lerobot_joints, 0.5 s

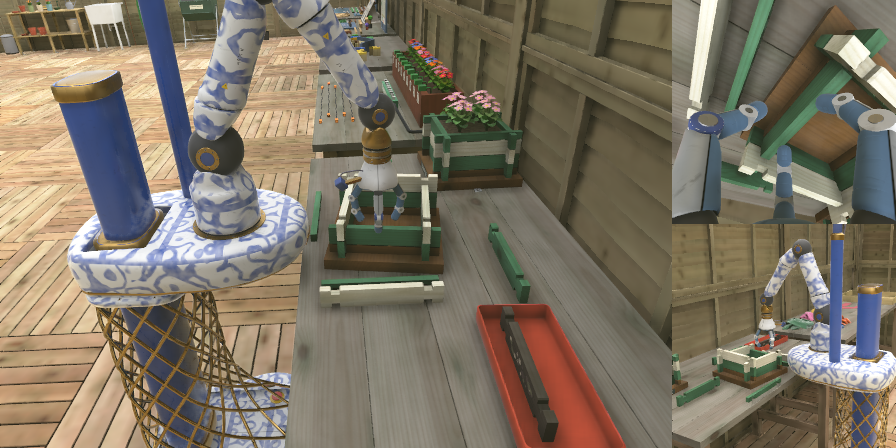R joints 7 16 10 132 -4 32 -81, 391 19 135, 0 1 -100, 4 100 1, 63, tips 0 -28 147, 39 22 146, -39 23 146. Torso joints 588. Base. Camera 321 -915 661, -2 87 -49, 100 0 -5
{"j1.pos": 6.8, "j2.pos": 16.4, "j3.pos": 10.5, "j4.pos": 132.0, "j5.pos": -4.2, "j6.pos": 31.6, "j7.pos": -80.7, "grip.pos": 44, "thumb_x.pos": 0.0, "thumb_y.pos": -28.4, "thumb_z.pos": 146.8, "index_x.pos": 38.6, "index_y.pos": 22.3, "index_z.pos": 146.3, "middle_x.pos": -38.7, "middle_y.pos": 22.7, "middle_z.pos": 146.4, "t1.pos": 588.2, "forward.pos": 0.0, "left.pos": 0.0, "turn_left.pos": 0.0}

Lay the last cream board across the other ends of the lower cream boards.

{"j1.pos": 20.3, "j2.pos": 23.5, "j3.pos": 5.4, "j4.pos": 133.4, "j5.pos": -5.0, "j6.pos": 23.2, "j7.pos": -100.6, "grip.pos": 44, "thumb_x.pos": 0.0, "thumb_y.pos": -29.1, "thumb_z.pos": 147.2, "index_x.pos": 39.0, "index_y.pos": 22.4, "index_z.pos": 146.3, "middle_x.pos": -38.2, "middle_y.pos": 22.8, "middle_z.pos": 146.6, "t1.pos": 587.7, "forward.pos": -0.1, "left.pos": 0.0, "turn_left.pos": 0.0}
